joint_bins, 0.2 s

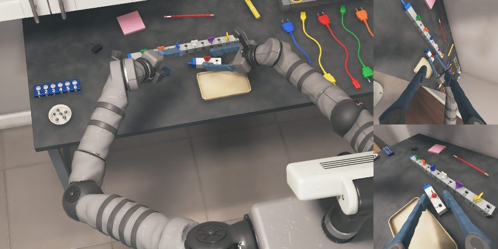R joints 58 -1 -54 25 -100 42 -70, 777 41 34, 47 63 -62, 80 -60 0, 42. L joints 54 47 -52 89 -114 62 47, 682 194 210, 48 -58 -65, 37 -54 76, 50. Camera -281 392 1720, 44 -12 -89, -22 -98 2

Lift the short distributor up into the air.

130 125 131 121 132 131 118 4 128 128 128 128 128 128 128 103
